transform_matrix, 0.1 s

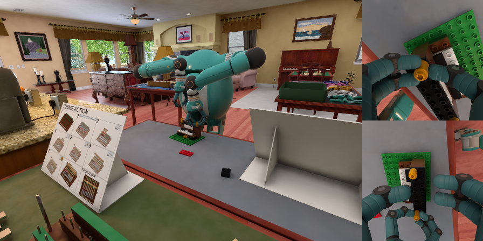R 339 41 162, 0 0 -100, -99 15 0, 25, tips 0 -22 129, 12 20 131, -12 20 131. L 379 162 79, -10 7 -99, 76 -64 -12, 6, tips 0 13 129, 12 -10 130, -12 -10 130. Base. Camera 1183 609 436, -78 -53 -33, -55 83 -4
right matrix: -0.150 -0.989 0.000 0.339 -0.989 0.150 0.004 0.041 -0.004 0.000 -1.000 0.162; gripper: 0.025; thumb: 0.000 -0.022 0.129; index: 0.012 0.020 0.131; middle: -0.012 0.020 0.131
left matrix: 0.641 0.761 -0.099 0.379 0.768 -0.637 0.067 0.162 -0.012 -0.119 -0.993 0.079; gripper: 0.006; thumb: 0.000 0.013 0.129; index: 0.012 -0.010 0.130; middle: -0.012 -0.010 0.130
base: 0.000 0.000 0.000

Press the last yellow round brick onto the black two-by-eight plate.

right matrix: -0.149 -0.989 0.001 0.339 -0.989 0.149 0.004 0.041 -0.004 -0.001 -1.000 0.163; index: 0.012 0.021 0.131
left matrix: 0.640 0.762 -0.100 0.378 0.768 -0.637 0.068 0.162 -0.012 -0.120 -0.993 0.079; gripper: 0.011; thumb: 0.000 0.016 0.129; index: 0.012 -0.013 0.130; middle: -0.012 -0.013 0.130
